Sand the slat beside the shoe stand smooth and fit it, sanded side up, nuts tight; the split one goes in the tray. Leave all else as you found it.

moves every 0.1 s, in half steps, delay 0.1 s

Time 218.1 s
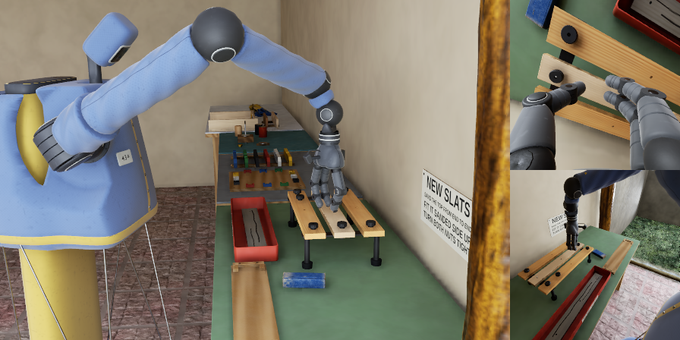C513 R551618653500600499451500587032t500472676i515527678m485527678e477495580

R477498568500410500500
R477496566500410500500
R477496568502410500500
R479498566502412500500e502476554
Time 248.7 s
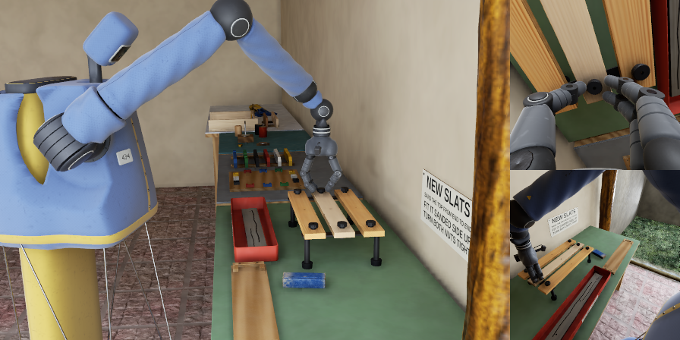C513 R554625725500600500403500526029t500473676i515524678m485524678e482484653

R498498502500408498500e494496513
R498498500500410498500e506508497
R498500500502412500500e506508497
R498498500502412500500e504504499
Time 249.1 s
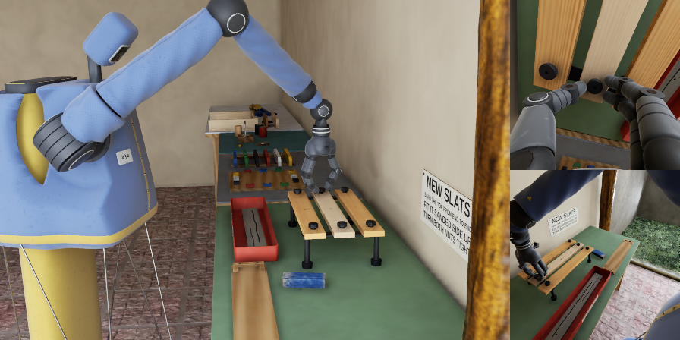C513 R554625725500600500408500461029t500473676i515524678m485524678e479482656

R496496501500410500500e501502504
R496496501500410500500e504506501
R498498500500410500500e506508497
R498498500502412500500e504506499
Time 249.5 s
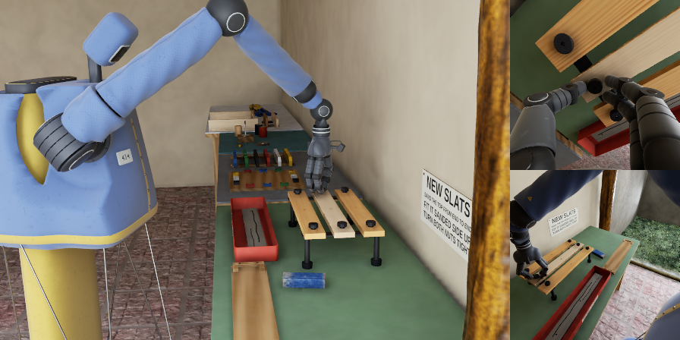C513 R554625725500600500450500413029t500473676i515524678m485524678e479482657

R498498500502412500500e504506499
R498496500500410498500e506508497
R498496500500410498500e506506499
R496498501500410500500e503504506
